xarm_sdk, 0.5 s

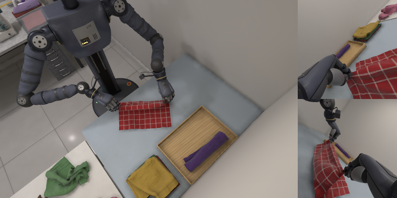R 455 -61 909, 45 28 -85, 72 45 53, 0, tips 13 51 123, 23 53 126, 1 51 127, -13 47 122, -27 49 109. L 594 189 910, 22 -5 -97, -95 21 -22, 0, tips 15 -45 124, 22 -49 125, 2 -48 126, -12 -47 122, -28 -49 109. Base. Camera 987 -93 1835, -44 20 -88, 54 84 -8
right.set_servo_cartesian([454.7, -61.3, 909.1, 148.2, 0.2, 121.8])
right.set_gripper_position(0)
right.move_thumb(13.1, 50.8, 123.1)
right.move_index(22.7, 52.7, 126.4)
right.move_middle(1.1, 51.0, 126.9)
right.move_ring(-12.8, 47.4, 121.6)
right.move_little(-27.2, 48.9, 108.7)
left.set_servo_cartesian([594.2, 189.3, 910.1, -167.1, 0.1, -102.4])
left.set_gripper_position(0)
left.move_thumb(14.9, -44.7, 123.5)
left.move_index(22.2, -49.2, 125.4)
left.move_middle(1.8, -48.5, 125.8)
left.move_ring(-12.2, -46.6, 121.9)
left.move_little(-28.0, -49.2, 109.4)
base.move(0.0, 0.0, 0.0)

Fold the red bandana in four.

right.set_servo_cartesian([491.8, -84.5, 883.4, 145.0, -0.2, 117.6])
right.move_thumb(19.7, 83.2, 103.7)
right.move_index(18.2, 27.7, 114.2)
right.move_middle(5.3, 37.7, 119.5)
right.move_little(-27.1, 48.9, 108.7)
left.set_servo_cartesian([629.4, 168.2, 884.2, -169.3, 0.0, -103.1])
left.set_gripper_position(3)
left.move_thumb(19.9, -77.4, 105.0)
left.move_index(18.7, -29.0, 115.3)
left.move_middle(5.1, -37.5, 119.7)
left.move_ring(-12.2, -47.4, 122.0)
left.move_little(-27.8, -49.4, 109.4)
